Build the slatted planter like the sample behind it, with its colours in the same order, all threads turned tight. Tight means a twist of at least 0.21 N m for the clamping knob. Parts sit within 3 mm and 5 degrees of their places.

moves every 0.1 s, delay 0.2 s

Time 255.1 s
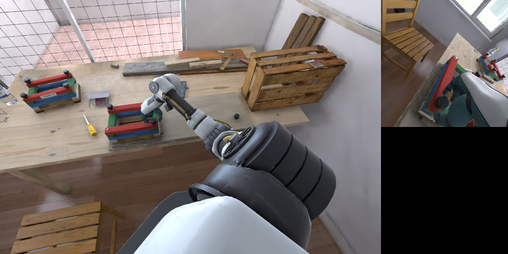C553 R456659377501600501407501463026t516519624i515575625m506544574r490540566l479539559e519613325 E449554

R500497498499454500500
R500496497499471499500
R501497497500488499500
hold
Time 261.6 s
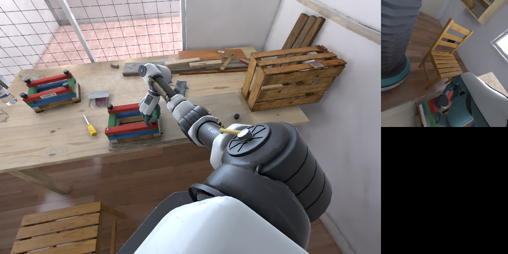C553 R456659377499600500446499416026t515519624i515576625m507544574r490540566l479539560e503603330 E449554

R501498499501501500500
hold
hold
R499498498500501500500t500507500i500494500
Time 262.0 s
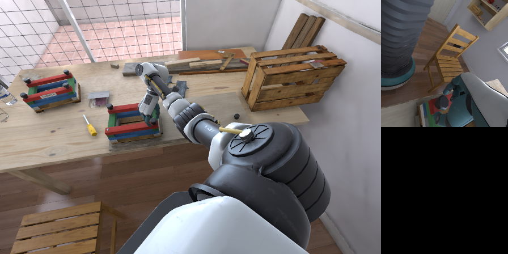C553 R456659377500600500447500415026t515519624i515576625m507544574r490540566l479539560e502603330 E449554

R499498498500503500500t500503500i500497500
R500498498500506500500t501515497i502486498m500500498r500500498l500500498
R501498499500511500500t500503500i500497500m499500500r499500500l499500500
R501499499500527500500t500497501i500501501r500500501l500500501
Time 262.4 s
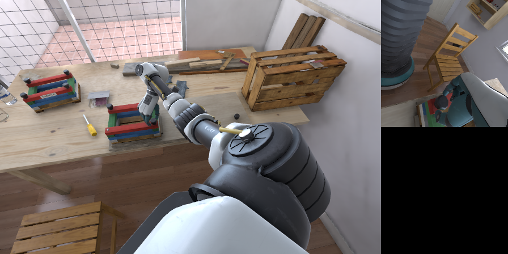C553 R456659377500600500445500417019t515523624i515572625m507544574r490540566l479539559e504604330 E449554

R501499499501543500500t502511498i501489498m500500499r500500499l501500500
R502499497501553500500t503528491i504473491m500500497r500500497l501500497
R501497497500557501500t504536485i505465484
R500497497500558501500t504531487i504468486m500500497r500500497
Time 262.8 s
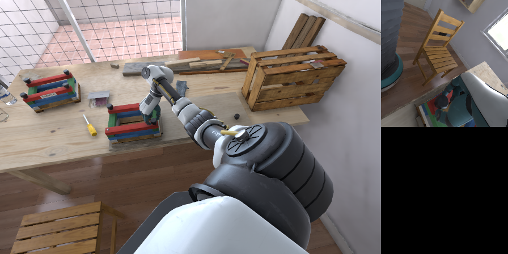C553 R456659377501600500416501446013t515527624i516568625m506544573r490540565l479539559e519613325 E449554

R500497498501557501500t507530488i503469487m500500497r500500497l501500498
R499497498501557501500t508527490i503471489m500500497l501501498
R499497499501558501500t508524492i504474491m500500497r500500497l500501498
R499497499501558500500t505519494i503480494m500500497l500500498
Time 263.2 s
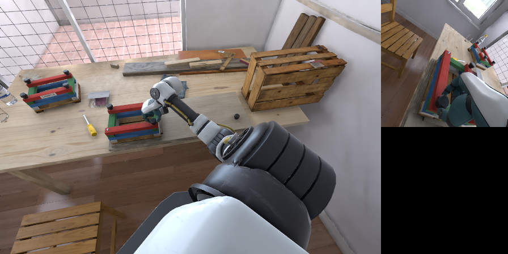C553 R456659377501600499402501520011t513529623i515567625m506544569r490540561l479539555e531622312 E449554

R499497498501558500500t504515496i502484495m500500497r500501497l500500498
R499497498501559500500t504512497i500487496m500500497l500501498
R500497499501560499500t503510497i501489497r500501498
R499497499501561499500m500501498r500501498l500501499
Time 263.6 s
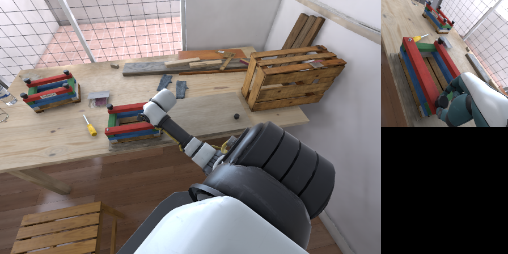C553 R456659377500600499445500583012t514528624i515567625m506544565r490541558l479540553e519629297 E449554

R499497499501561499500t503512497i502487497l500501499
R499497499501562499500t503516495i502484495r499501499
R499497499500562499500t503519495i502482494r499502499
R499497499500562499500t503520494i502481494
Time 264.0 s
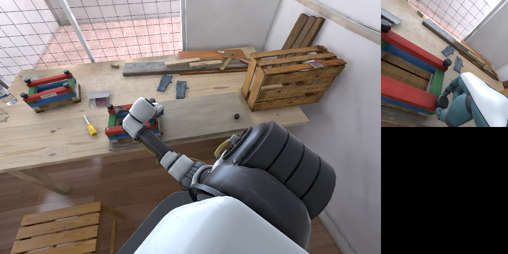C553 R456659377499600500523500597014t515527624i516567625m506545563r490542556l478541551e500626294 E449554

R499497499500561499500r500501500
R499497499500553499500
R500496499500532499500t504518495i503482495
hold
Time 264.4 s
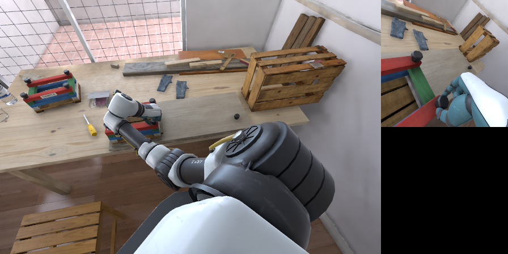C553 R456659377500600500587500549013t514528624i515567625m506545563r490543556l478542551e485614304 E449554

hold
R500497498t504516496i503484495
Rt503515496i502485495
Ri502486496
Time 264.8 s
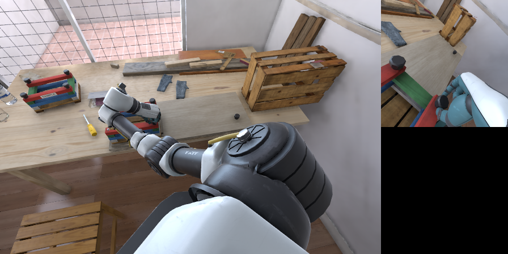C553 R456659377500600500595500532013t515528624i515567625m506545563r490543556l478542551e483612306 E449554

Rt502514496
R499496499t503515496i502485496
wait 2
R500497499500498500500t502509498i501490498
R500497499500496500500t500501500i500498500
R500497498500492500500t500498500i500501500
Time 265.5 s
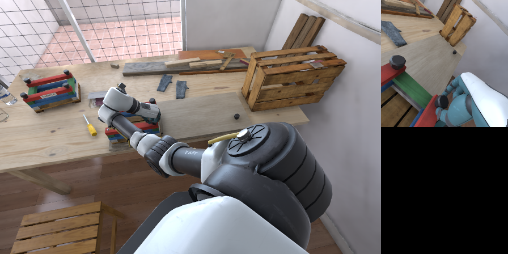C553 R456659377501600500594500533013t515528624i515568626m506545563r490543556l478542551e483612306 E449554

R500497498500485500500t500496500i500503500
R500498498500468500500t500492500i501506500m500500502r500499501l500499501
R500499499500452500500i501506499m500499506r500500503l500500503
R501499498500442500500i500505499m500498507r500499504l500499504
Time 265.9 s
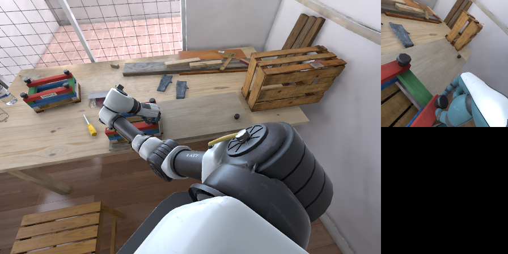C553 R456658377500600500584500554020t515523624i515572626m506545563r490543556l478542551e487616302 E449554

R502498498500440500500i499501500m500499507r500499503l501497504
R501498499500440500500m500500506r500498506l501498504
R500499499500440500500l501499504
R500499500500439500500r500499504
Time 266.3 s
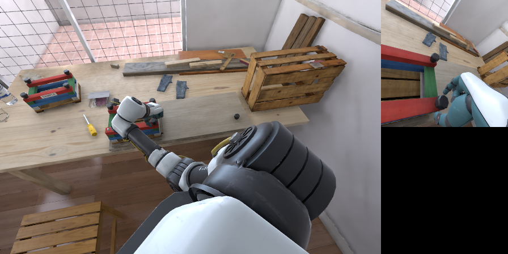C553 R456659377500600499521501598026t515519624i515576626m506543572r490541561l478539556e502627294 E449554

R500499499500439500500r500500502
R500499499500440501500l500500501
R500499499500441501500r500500501
R500499499499443500500
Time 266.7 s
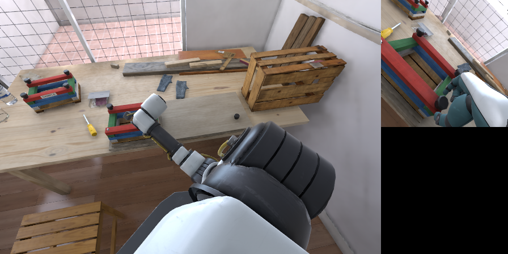C553 R456659377501600500442500582026t515519624i515576626m506543574r490540565l479539559e521628299 E449554

R500499499499443500500
R499499499499443500500
R500498500498443500500
R500498500498442500500
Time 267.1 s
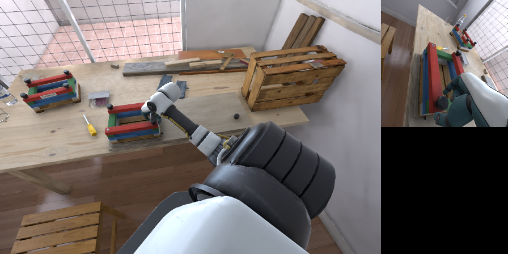C553 R455659377501600501402501518026t515518624i515576626m506543574r490540566l478539560e530621314 E449554

R500498500498442500500
R500498499499444500500
R499497499499447500500
R499497498499454500500
